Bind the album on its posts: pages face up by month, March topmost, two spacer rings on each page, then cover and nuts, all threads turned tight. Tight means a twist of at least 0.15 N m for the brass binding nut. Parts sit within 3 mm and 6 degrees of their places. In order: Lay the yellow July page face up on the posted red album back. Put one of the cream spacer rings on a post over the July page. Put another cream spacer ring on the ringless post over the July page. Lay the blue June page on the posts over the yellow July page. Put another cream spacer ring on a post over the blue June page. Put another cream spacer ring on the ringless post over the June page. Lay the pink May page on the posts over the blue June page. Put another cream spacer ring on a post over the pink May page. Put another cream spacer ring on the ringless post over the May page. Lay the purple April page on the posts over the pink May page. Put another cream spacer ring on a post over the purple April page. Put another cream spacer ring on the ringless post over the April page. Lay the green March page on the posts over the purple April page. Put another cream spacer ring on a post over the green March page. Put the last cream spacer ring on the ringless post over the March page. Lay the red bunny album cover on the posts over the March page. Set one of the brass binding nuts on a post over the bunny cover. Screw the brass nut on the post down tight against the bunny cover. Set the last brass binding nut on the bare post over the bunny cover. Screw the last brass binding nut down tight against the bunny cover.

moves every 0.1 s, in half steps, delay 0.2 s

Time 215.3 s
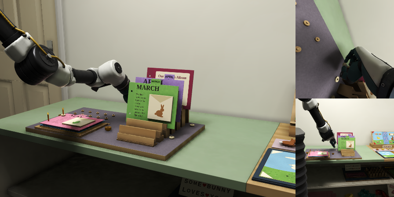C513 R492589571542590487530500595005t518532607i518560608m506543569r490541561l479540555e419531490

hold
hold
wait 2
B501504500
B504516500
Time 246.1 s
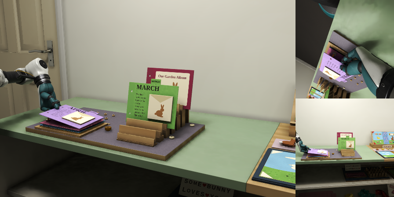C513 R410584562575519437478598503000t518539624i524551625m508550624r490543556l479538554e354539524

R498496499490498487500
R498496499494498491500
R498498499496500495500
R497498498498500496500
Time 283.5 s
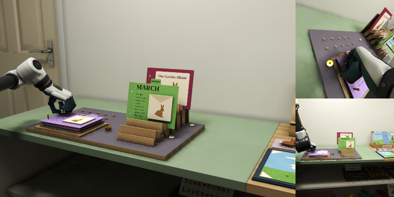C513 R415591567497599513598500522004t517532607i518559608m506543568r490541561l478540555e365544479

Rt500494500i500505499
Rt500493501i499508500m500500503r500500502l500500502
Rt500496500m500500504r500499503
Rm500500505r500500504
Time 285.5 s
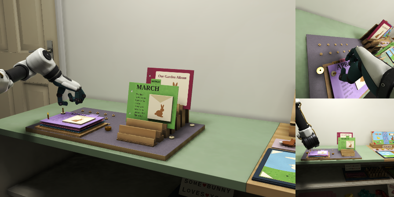C513 R432582566498600507591499541016t517525607i517568608m506543574r490540566l479539559e387535475

R622516495495484496500
R622520495497488498500
R618522494498488496500
R610520494498488496500
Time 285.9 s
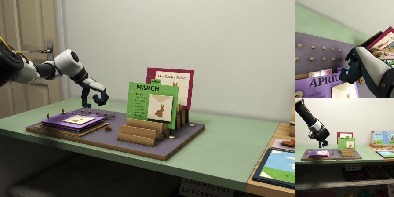C513 R453586564498600503586500551016t517525607i517568608m506543574r490540566l479539559e401526478

R596516496498490496500m500500501
R576512496498492499500
R558510497498494499500
R538506496498494499500
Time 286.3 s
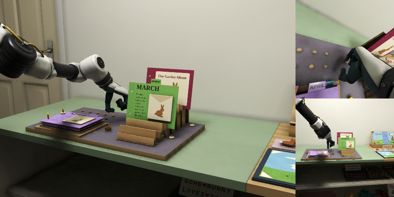C513 R474590563499600501582500557016t517525607i517568608m506543574r490540566l479539559e406523487

R523502500
R510500500
hold
hold
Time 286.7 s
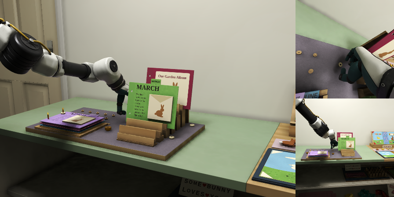C513 R482591563499600500580500560016t517525607i517568608m506543575r490540566l479539559e407522493

R496496499
hold
hold
hold
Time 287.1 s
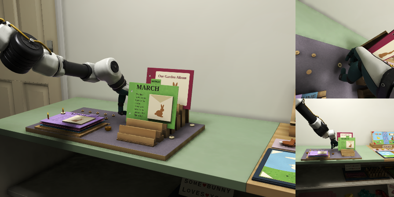C513 R482592563500600500580500560016t517525607i517568608m506543575r490540566l479539559e407522493

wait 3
R498506503
R496516505
R496528509498500499500
R496530509
R495524506
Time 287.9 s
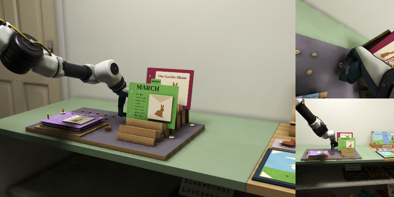C513 R482595563500600500580500560016t517525607i517568608m506543575r490540566l479539559e405523496

R496514502
R498504499501500498500
R497500498
hold
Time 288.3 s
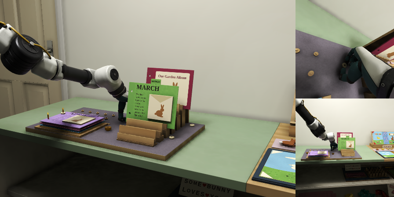C513 R482599565500600500580500560016t517525607i517568608m506543575r490540566l479539559e404524501

hold
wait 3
R495494496
hold
hold
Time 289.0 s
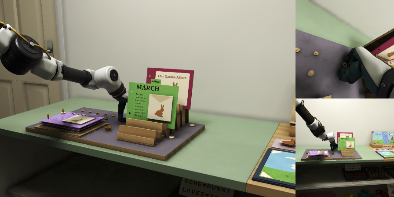C513 R482599564500600500580500560016t517525607i517568607m506543575r490540566l479539559e404524500

hold
Rt500505500i500495500
hold
hold
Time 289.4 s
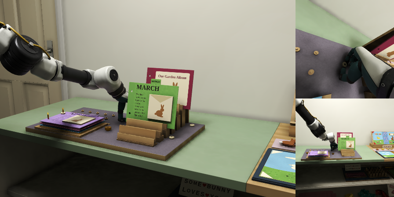C513 R482599564500600500580500560015t517526607i517568608m506543575r490540566l479539559e404525500

Rt500502500i500495500
Rt500502500i500495500
hold
Rt501503500i501495500
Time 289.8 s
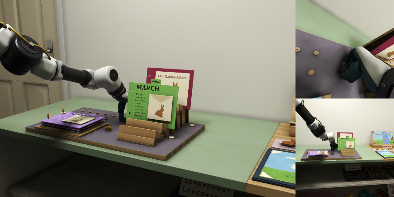C513 R482599564500600500580500560007t517530607i518561608m506543574r490540566l479539559e404524500

Rt500501500i500499500
Rt500501499i500498499m500500498r500500499
Rm500500497r500500498l500500498
Rt501503498i501496498m500500497r500500497
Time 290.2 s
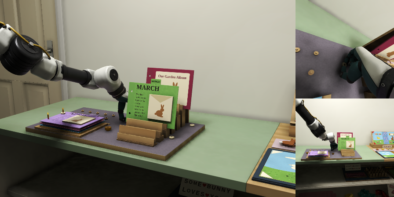C513 R482599564500600500580500560005t517531607i518560608m506543574r490540566l479539559e404524500

Rt500502499m500500497r500500497l500500497
Rm500500497
Ri500497499r500501498l500501498
hold
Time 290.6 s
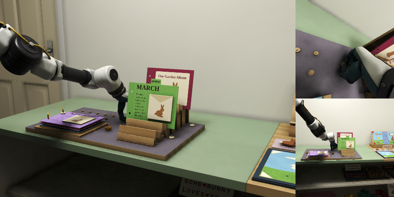C513 R482598564501600500580500560004t518532606i519559608m506543570r490540562l479539556e404524500

hold
R497496500
R496490499
R492478501
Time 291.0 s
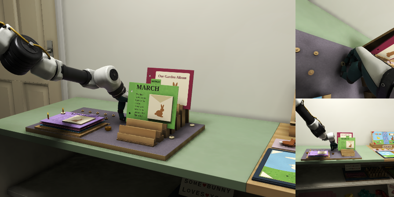C513 R482598564500600500580500560004t518533606i518559608m506543569r490541561l478540555e404524500

R483464502m500501499
R458454498
R427452490
R396458478
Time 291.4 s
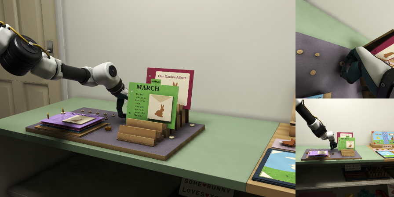C513 R479593564501600500580500560004t518533606i518559608m506544568r490541561l478540555e405524493

R382464473
R373470468
R375472470
R375476470
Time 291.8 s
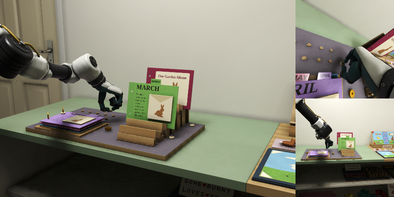C513 R458587560501600500580499560004t518533606i518559608m506544568r490541561l478540555e404523473

R375482470
R375486470
R375490472
R379492473
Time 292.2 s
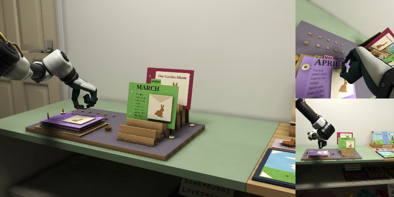C513 R434583554501600500580499560004t518533606i518559608m506544568r490541561l478540555e398523460

R391496475
R412496480499500502500
R431496485
R452498491
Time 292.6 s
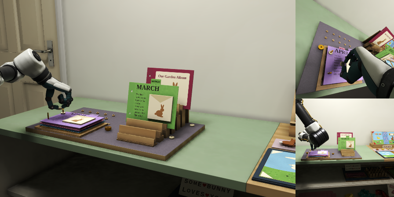C513 R413582549501600500580499560004t518533606i518559608m506544568r490541561l478540555e380532454

R469500494
R483498499
R492498501
hold
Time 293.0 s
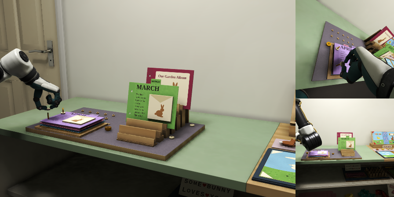C513 R406582547500600500580500560004t518533606i518559608m506544568r490541561l478540555e371535453

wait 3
R499500504
R501500506
hold
hold
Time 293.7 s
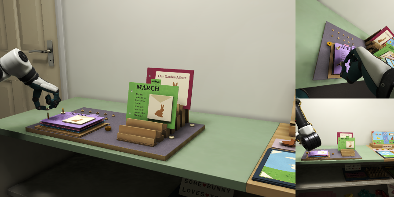C513 R406582547500600500580500560004t518533606i518559608m506544568r490541561l478540555e370535454

hold
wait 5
R495504504
R494510505500500497500
R495512506
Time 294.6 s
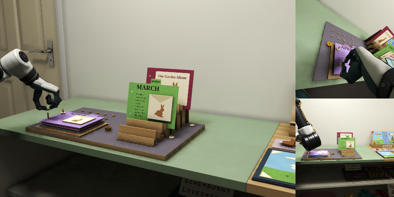C513 R406582547500600500580500560004t518533606i518559608m506544568r490541561l478540555e370535454

R499510504
R500510503498500499500
R502510501
R499508502
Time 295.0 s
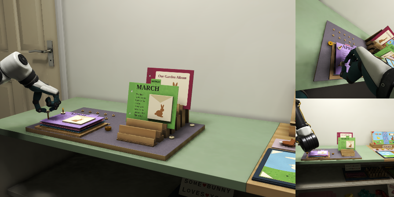C513 R406585548501600499580499560004t518533606i518559608m506544568r490541561l478540555e368537455

R499504502
hold
hold
R498498503
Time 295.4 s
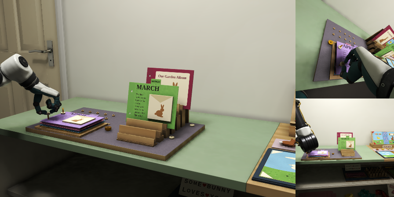C513 R406586548502600499580499560004t518533606i518559608m506544568r490541561l478540555e367537455

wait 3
R500500503
R498500503
R496500502
R497500500
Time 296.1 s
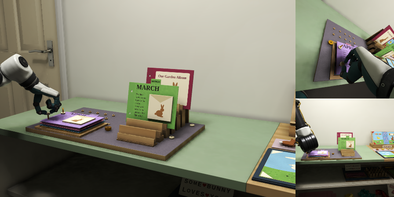C513 R406587548502600499580499560004t518533606i518559608m506544568r490541561l478540555e367537456

R500502500t500501500i501496498
R502508501
R499514502
R498518503
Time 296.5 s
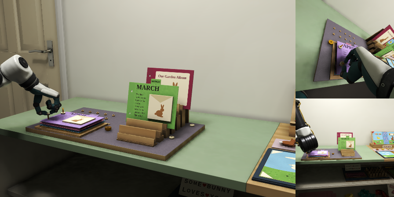C513 R406587548502600499580499560003t517533606i518558607m506544568r490541561l478540555e367537455

R496516505
R496510505
hold
hold
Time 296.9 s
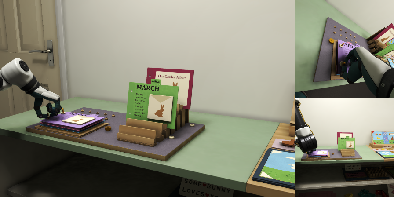C513 R407591548502600499580499560003t517533607i519557607m506544568r490541561l478540555e365538456

hold
Ri500498499
Ri500499500
Rt500499500i500501500
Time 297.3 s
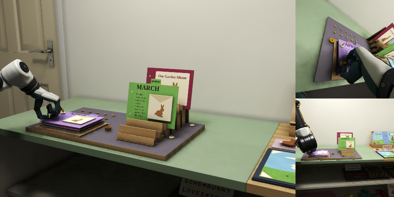C513 R407591548502600499580499560003t517533607i519557607m506544568r490541561l478540555e365538456

Rt500496502i500503500
R499498502t500494501i500505499
Rt500492501i499510500m500500503r500500502l500500502
Rt500495500m500499504
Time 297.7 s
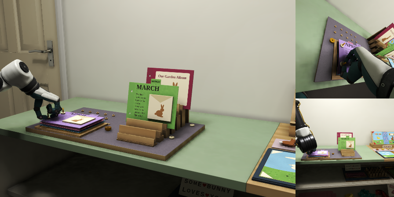C513 R406591548502600499580499560006t517531607i519559607m506544568r490541561l478540555e365538456

Rt500498499m500499505r500499503
R499496502r500500502l500500502
R499482502m500500502r500500502
R499468502r500500502
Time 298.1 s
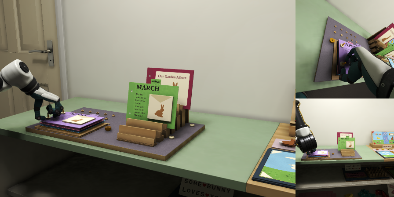C513 R406591548502600499580499560016t517525607i518568607m506543573r491540564l478540557e365538456

R499460502l500499501
R498460503l501499501
R498472503
hold
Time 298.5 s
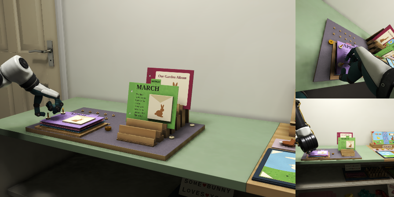C513 R407586548502600499580499560016t517525607i518569607m506543574r491540566l478540559e368537455

R499496502
hold
hold
Rt501500501i499501502m500500501
Rt501494508i499509511m499501512
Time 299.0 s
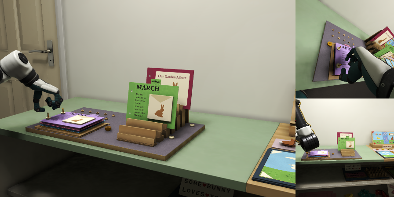C513 R406583548502600499580499560016t517525607i518569607m506543574r491540566l479539559e368536455

Rt501482516i501523517m498515535
Rt500471516i503531514m499537547
Rt500470508i504527505m501558538
Rt498480501i506514500m502544517
Rt498491499m501529503
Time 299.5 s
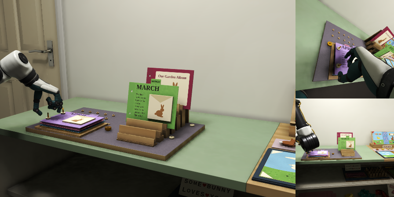C513 R406583548502600499580499560063t518503624i518597625m505565617r491540566l479539559e368536455

Rt498496499i503501500m500512499
hold
hold
R512494501494498495500t500516501i500488501m500488500
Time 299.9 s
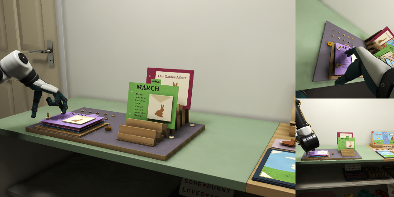C513 R406583548502600499580499560096t515489623i524606624m506605625r491540566l479539559e368536455

R527490501487494487500t500517501
R556484503473488477500t500515501i500487500m500488500
R577480501463482466500t500512500i500489500m500488500
R594476502455478460500t499514500i500488500m500488500
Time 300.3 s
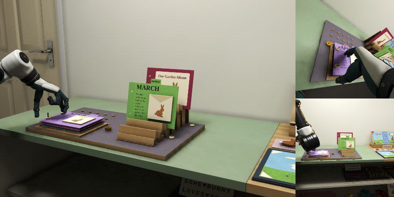C513 R410582548507600494579499562077t516503624i523594626m506595625r491540566l479539559e372537458

R600476498452478458500t500514500i500488500m500488500
R602474498452478458500t500511500i500489500m500488500
R601476497453478456500t500509500i500488500m500488500
R601476497453478456500t500509500i500488500m500488500
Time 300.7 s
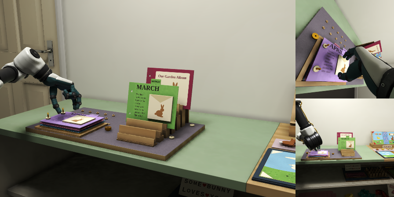C513 R430578546533589468569500572048t515517624i524580625m506581625r491540566l479539559e380537467

R602478495453478456500t500509500i500488500m500488500
R602478495453478456500t500501500i500497500m500498500
R599482493453478459500t501508498i500495499m500495499r499500499l500500499
R590482494458478463500t500504500i500496500m500495500r499500500l500499500
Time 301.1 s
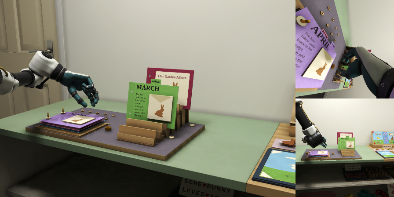C513 R451573544561562451559507581024t515528625i524566626m506566626r491540566l479539559e386536473

R579484492463480466500t500503500m500495500
R563486493471484473500t500499500i500499500m501500500l500500501
R549490495477488477500t501512497i499494498m500494498r500501498l500501499
R534490498484492485500t500499500i500499500m500499500r501500500l500501500
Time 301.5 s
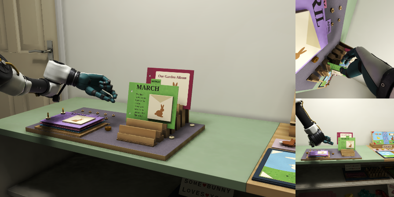C513 R469569543579530447550517585016t515531624i524562626m506562625r490540566l479539559e391533476

R521492499490496490500t500506499i500496499m500496499r500500499l500500499
Rt499495502i501503501m500502501r500500501l500499501
hold
hold
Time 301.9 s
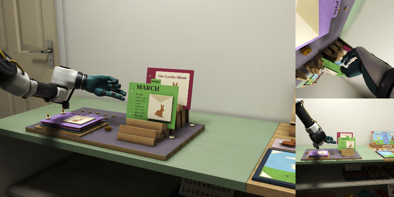C513 R476567542584517448548521585009t516536623i523559625m506559624r490540565l478539559e393533477

Ri500501500
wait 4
R498496499
hold
hold
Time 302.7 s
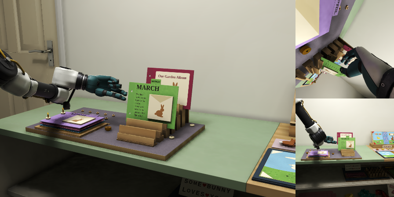C513 R476567542584517449548521585014t515532625i524562625m506561625r490540566l478539560e393533477

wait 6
R503498500
R508498496
R517500491498500499500
R524502485
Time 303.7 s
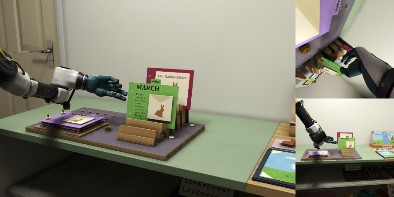C513 R477567541584517449548521585014t515532625i524562625m506561625r490540566l478539560e393532476

R528504483
R527502485500498500500
R520502487
R512498491
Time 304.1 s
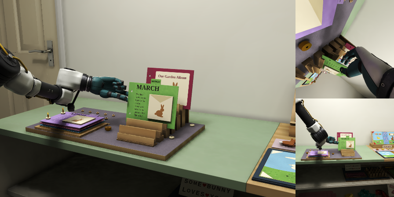C513 R482569538584517449548521585014t515532625i524562625m506561625r490540566l478539560e396530476

hold
R500498500
hold
hold
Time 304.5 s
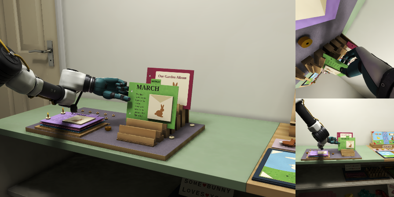C513 R484569537584517449547521586014t515532625i524562625m506561625r490540566l478539560e397529475

hold
Rt500506500i500496500m500495500
hold
Rt500506500i500496500m500495500
Rt500506500i500495500m500495500
Rt500506500m500495500
Ri500495500m500495500
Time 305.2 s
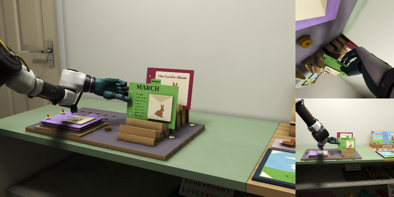C513 R484569537584517449547521586004t515538625i524557625m506556625r490540566l478539560e397529475

Rt500503499i500497500m500499499
Rt501513495i498495498m500495497r500500499l501501499
Rt503523490i497491496m499490494r500500497l501500497
Rt504529486i497488494m499486492l501501497
